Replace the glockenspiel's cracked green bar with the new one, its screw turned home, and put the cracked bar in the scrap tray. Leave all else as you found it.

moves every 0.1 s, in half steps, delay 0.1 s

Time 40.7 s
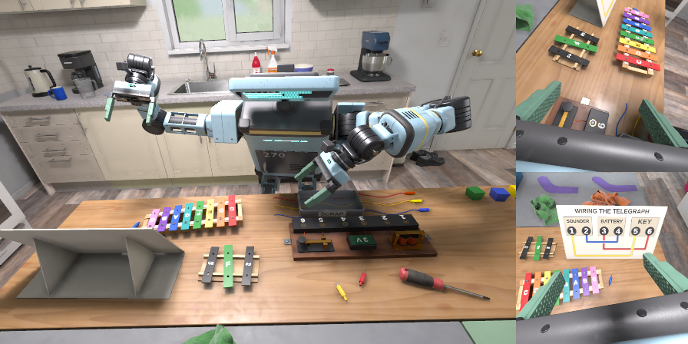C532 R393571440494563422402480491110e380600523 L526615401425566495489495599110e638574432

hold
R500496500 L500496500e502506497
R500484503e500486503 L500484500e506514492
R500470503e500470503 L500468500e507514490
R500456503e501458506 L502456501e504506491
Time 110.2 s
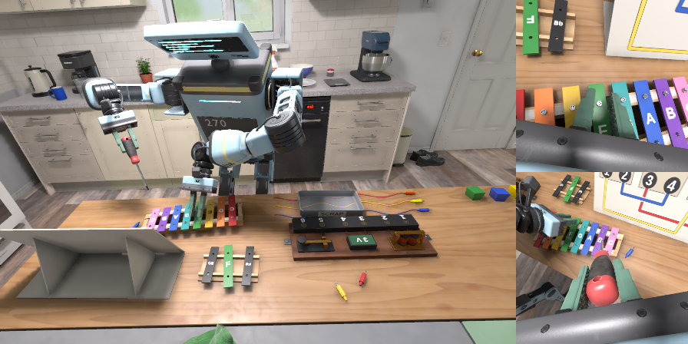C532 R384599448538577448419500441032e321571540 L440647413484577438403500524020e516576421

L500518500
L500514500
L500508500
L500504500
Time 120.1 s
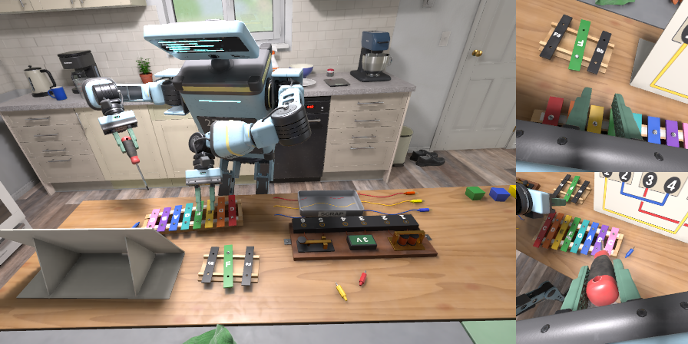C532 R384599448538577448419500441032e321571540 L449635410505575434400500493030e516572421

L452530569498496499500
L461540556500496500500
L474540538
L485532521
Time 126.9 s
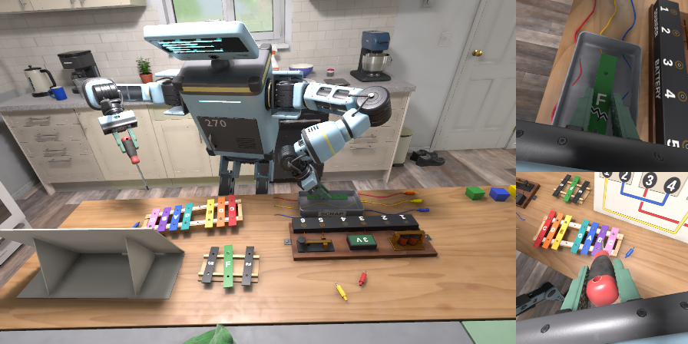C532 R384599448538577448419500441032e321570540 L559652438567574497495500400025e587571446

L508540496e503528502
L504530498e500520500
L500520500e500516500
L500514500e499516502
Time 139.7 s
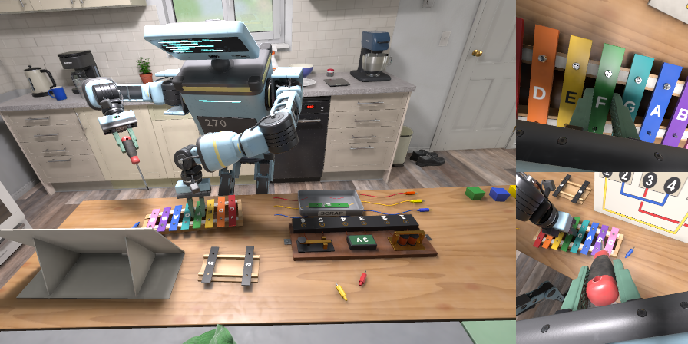C532 R384599448538577448419500441032e321570540 L440654423502598482401500490025e511576421

hold
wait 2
L500502500500500500504
hold
hold
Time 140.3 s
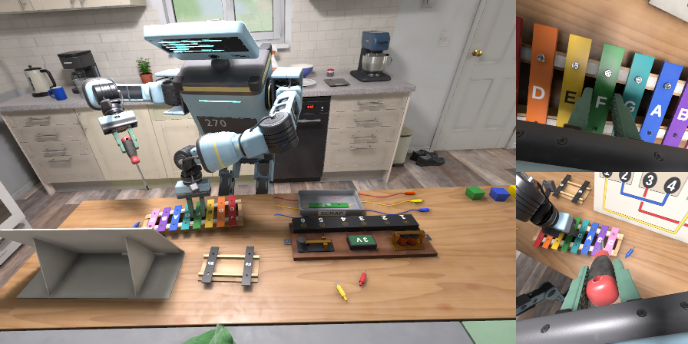C532 R384599448538577448419500441032e321570540 L439654423502598482401500490029e511577421

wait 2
L501498498
L501496498
L500490500
L500486500
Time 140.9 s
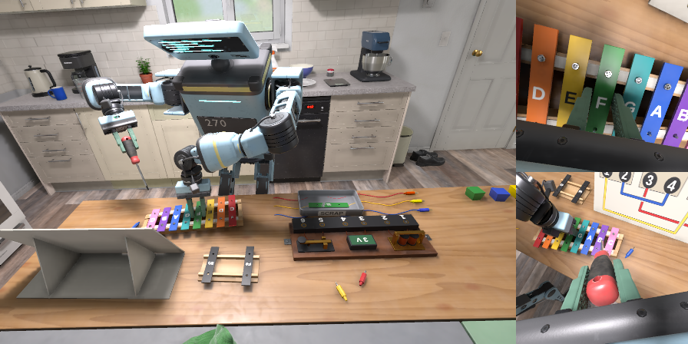C532 R384599448538577448419500441032e321570540 L440654423502598482401500490029e511577421

L500482500
L500480500
L500482500
L500488500
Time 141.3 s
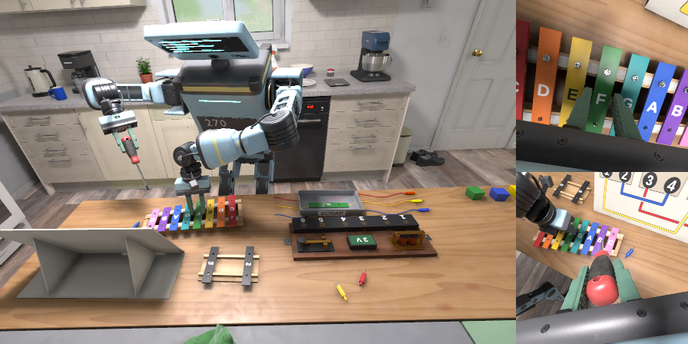C532 R384599448538577448419500441032e321570540 L440650423502598482401500490029e512574421

L500494500
hold
hold
R510494497502500501500 L500496503497502500500
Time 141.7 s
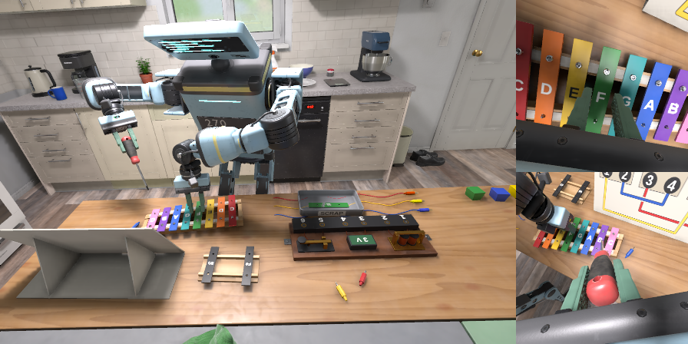C532 R384599448538577448419500441032e321570540 L440649423502598482401500490029e512574421

R521488491502500504500 L500490503493506503500
R539484479507498507500 L505484503488510504500
R553480469514494512500 L508482503485514504500
R566480461517492517500 L509482504481518506500
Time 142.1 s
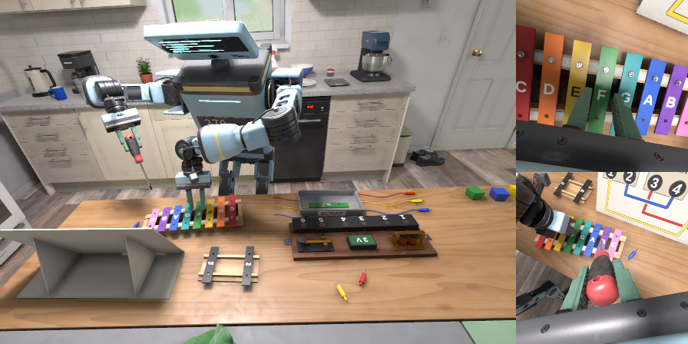C532 R392596444534582453420499439032e322568525 L440646424498597474400497497029e514571421

R575484455519492518500 L511484505478522507531
R579490453521492519500 L513486506475522507500e516476499
R579494453521492519500 L514488508475522507500
R579498453519492518500 L517492507477522506500
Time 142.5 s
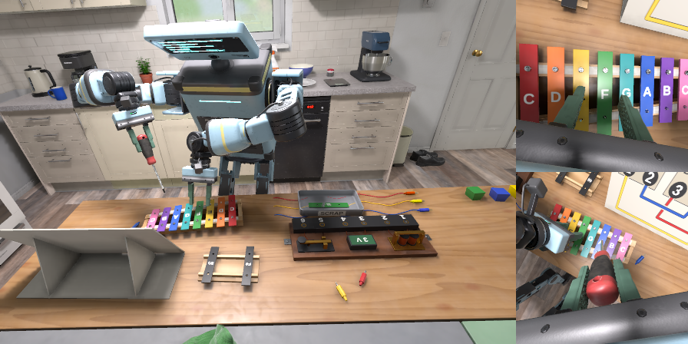C532 R407593435526591467424498435032e329563500 L442643425489591461401493512055e516568421

R579504453519492518500e589462391 L517494507477522506500
R578510455521492519500 L515496506478520507500
R577516454519492521500 L517496507477522508500
R575526455519492518500 L517500507475522507500
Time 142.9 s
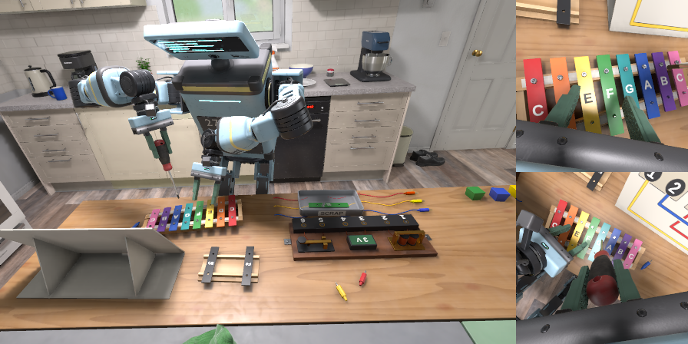C532 R426595424512598485429498430032e354555471 L446641426475581447406492532060e522566420

R571532457519492518500 L517500507475522507500
R558538463517494517500 L515504506475522507500
R546540469512494514500 L515506503475522507500
R531534480509496509500 L510510500477522506500
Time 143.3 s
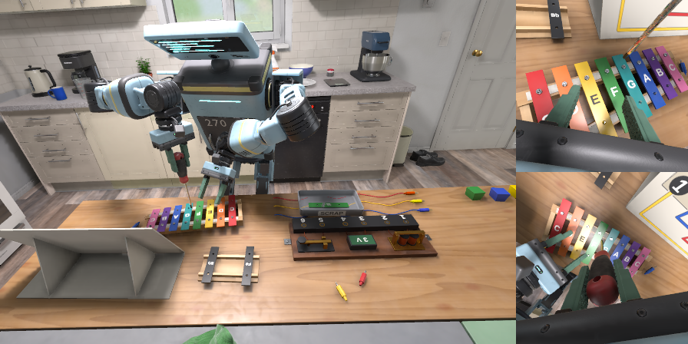C532 R439603416500600499433499426032e374556458 L450642427461568438413494548060e525568420

R515524489504498505500 L503512495478520507500
R505512496 L499512492481518506500
R500504500500500500500 L494512491482516505500e513524499
L492510490488512504500e514526500
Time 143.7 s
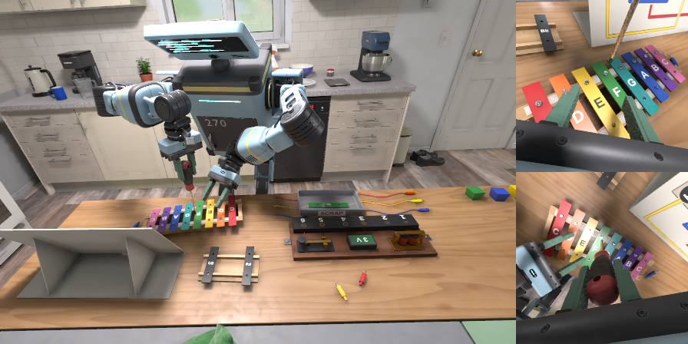C532 R441606414498600501434499425032e378557457 L450644426449557435421499561060e528572420

L494508491493508503500e516526501
Le512514501
L498502499
hold
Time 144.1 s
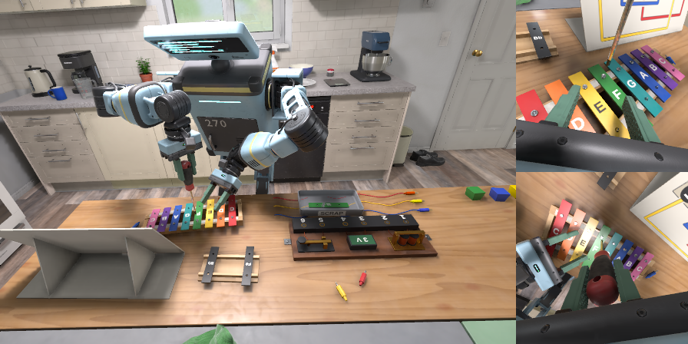C532 R441606414498600501434499425032e378557457 L449646425446554435423500564060e531575420

L500500500
R500500500500498500500 L500500500498500499500
R500502500500486500500
R500504500500470500500 L500500500
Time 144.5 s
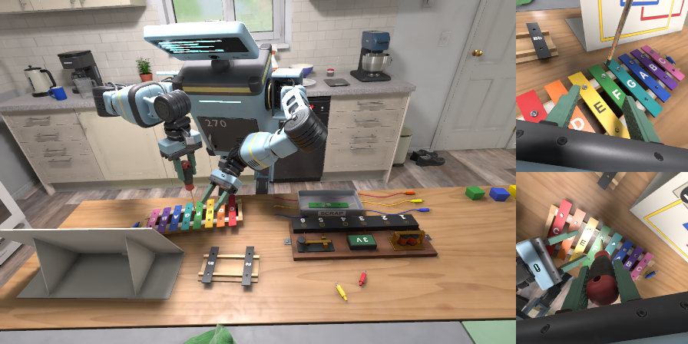C532 R441606414498600501435499424032e378557457 L449646425447554435423500564060e530575420

R500506500500444500500
R499506502500420500500
R499508502502404501500
R499510502500396500500e494506501
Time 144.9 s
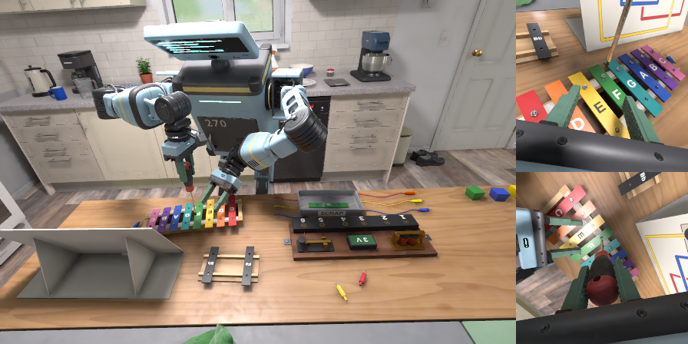C532 R441608414497600500487499401032e377560456 L449646425447554435423500564060e530575420

R500512503500392500500
R499510502500392500500
R499510502500398500500
R499508502500410500500
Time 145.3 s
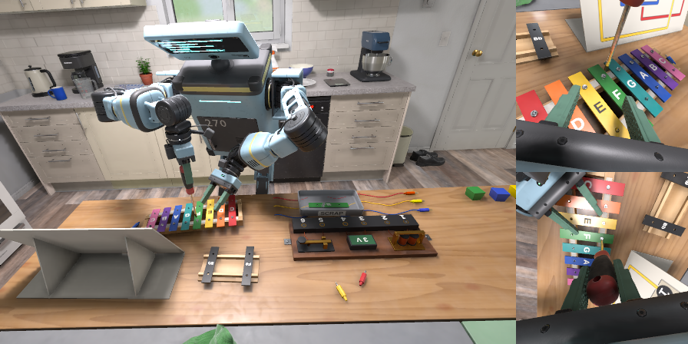C532 R441610415499600498554499416032e376561457 L449646425447554435423500564060e530575420

R499506502500432500500
R498504499500456500500
R498502499500480500500
R500500500500494500500
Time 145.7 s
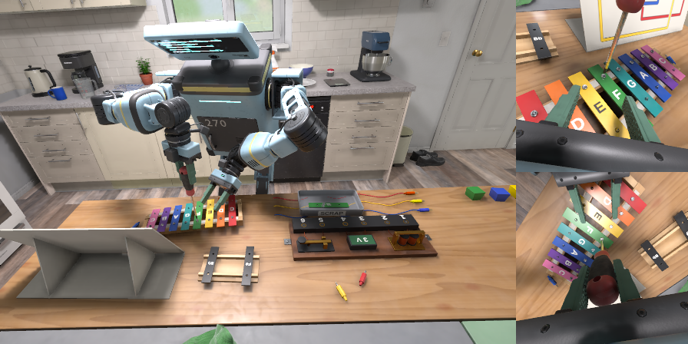C532 R441611415500600498585499447032e375563457 L449646425447554435423500564060e530575420

hold
hold
R503506500500500503500
R503512500
R503516500502502501500
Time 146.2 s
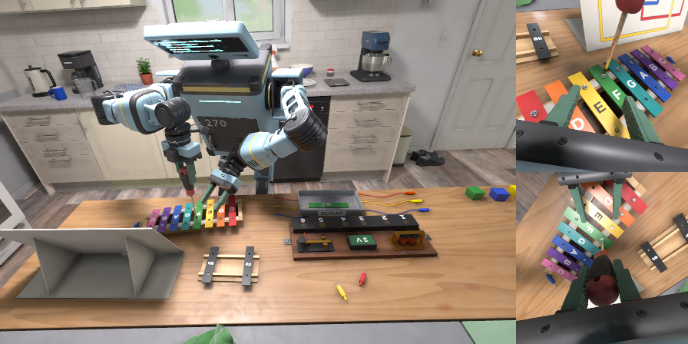C532 R441612415499600498585500448032e376564457 L449646425447554435423500564060e530575420

R500514500502504501500
R500510500500516500500
R500510500500536500500
R501510498500568500500
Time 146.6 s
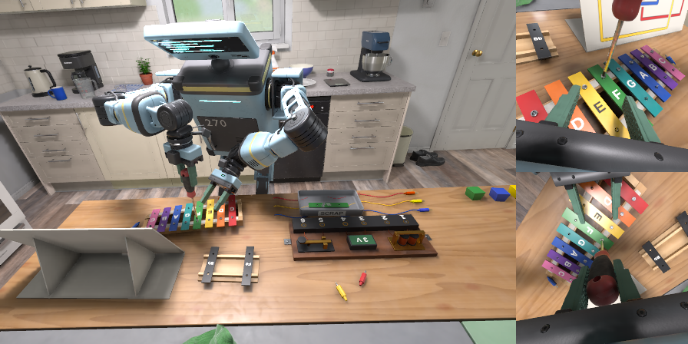C532 R441613415498600498580500440032e376564456 L449646425447554435423500564060e530575420

R500510497500594500500
R500510497500606500500e503494500
R500510497500610500500
R498510496500610500500
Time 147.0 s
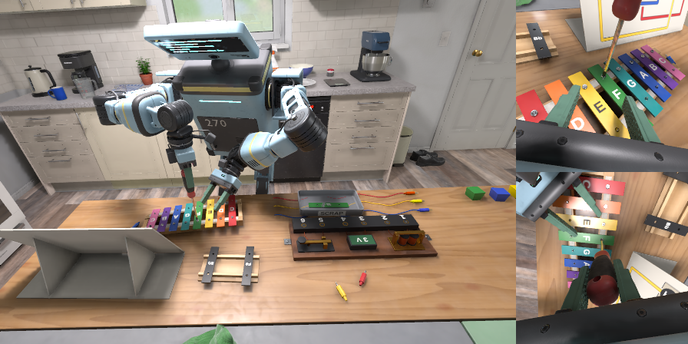C532 R441613414498600500524500403032e377563456 L449646425447554435423500564060e530575420

R498510496500610500500
R497512498500610500500
R497512498500610500500
R497512498500610500500
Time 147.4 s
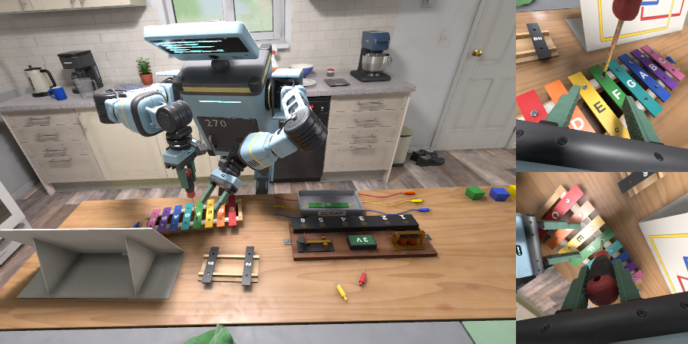C532 R441613414498600501455500411032e378562456 L449646425447554435423500564060e530575420

R496512499500610500500
R496512499500608500500
R497512500500608500500e491490506
R497512500500610500500e491490506
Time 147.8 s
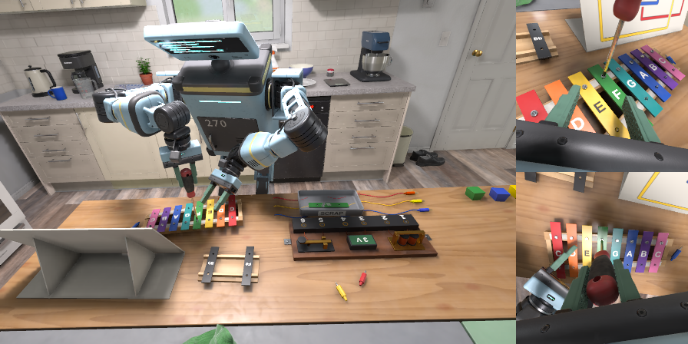C532 R441613414500600502405500470032e377562456 L449646425447554435423500564060e530575420

R497510500500610500500
R497510500500610500500
R499510502500610500500
R499510502500608500500
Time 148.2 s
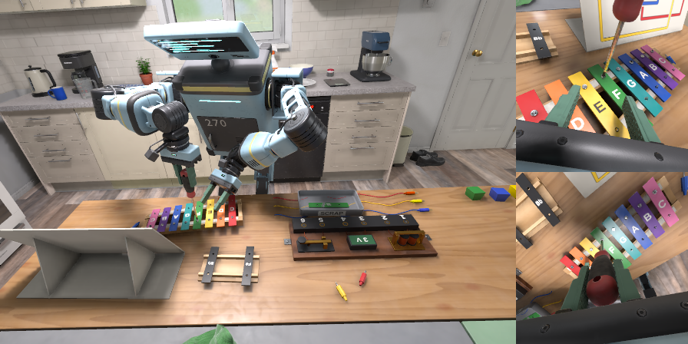C532 R440614414501600501418500557032e375559457 L449646425447554435423500564060e530575420

R499510502500604500500
R499510502500582500500
R499510502500554500500
R497510500500528500500
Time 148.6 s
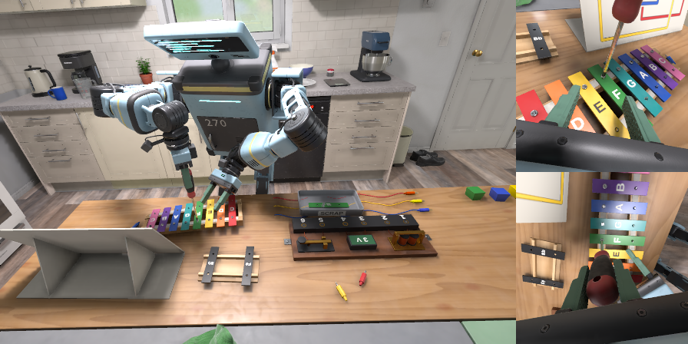C532 R440614415502600500471501596032e375558458 L449646425447554435423500564060e530575420

hold
hold
R500510500500500500500
R500508500500498500500
R500500500500490500500
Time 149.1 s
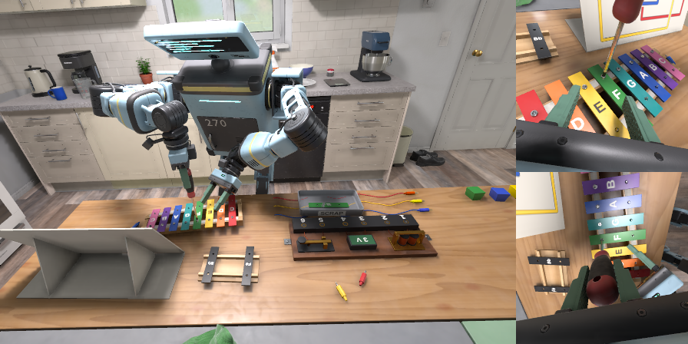C532 R440614415502600500478501598032e374558458 L449646425447554435423500564060e530575420

R500494500500480500500
R500492500500470500500
R501494498500458500500
R501498498500430500500
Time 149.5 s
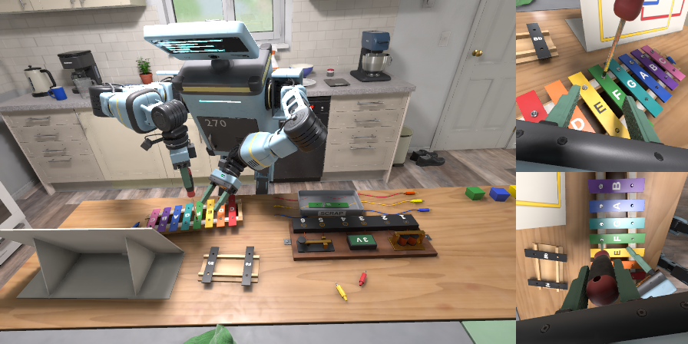C532 R440613414502600500461501592032e374558458 L449646425447554435423500564060e530575420

R501500498499404502500
R500500497499394502500
R501500498500392500500e508504496
R502500497500390500500
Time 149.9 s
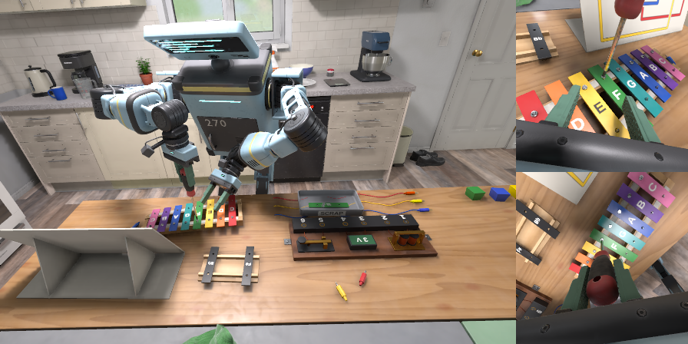C532 R440613414501600501416501554032e375560457 L449646425447554435423500564060e530575420

R504500498500390500500
R503500500500390500500
R503500500499390502500
R502500501499390502500
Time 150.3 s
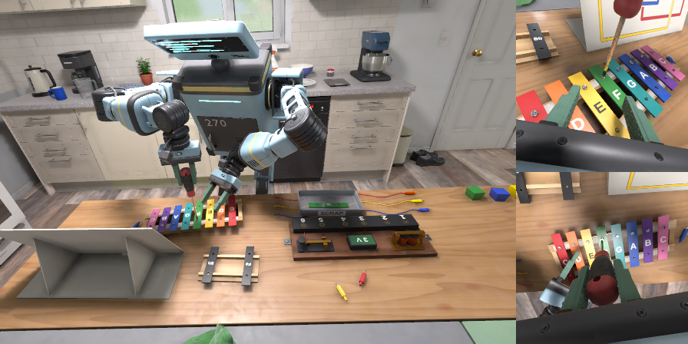C532 R441612414500600502406501466032e377561456 L449646425447554435423500564060e530575420

R502500501500390500500
R502500501502390501500
R502502501502390501500
R502500501500390500500
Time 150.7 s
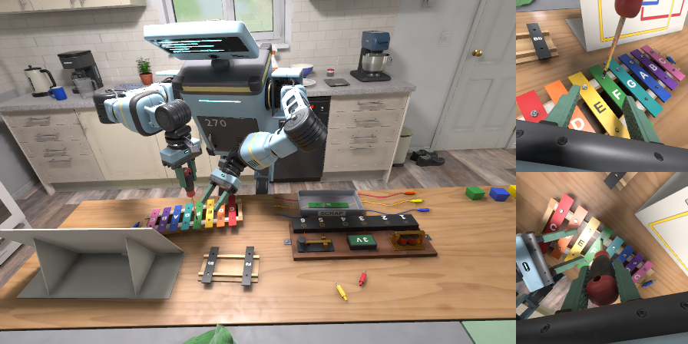C532 R441613414498600502461501408032e378563456 L449646425447554435423500564060e530575420

R500500503500392500500e497500500
R500500503500392500500
R500500503500390500500
R500498503500390500500
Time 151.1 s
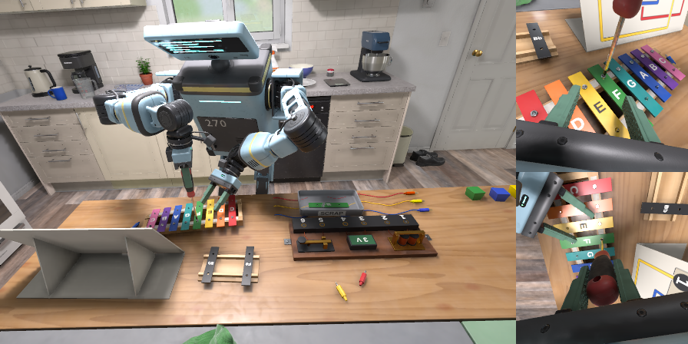C532 R441613414498600500531501405032e377563456 L449646425447554435423500564060e530575420

R498500503502390501500
R498500503502390501500
R499500502500390500500
R499500502500390500500e493498503
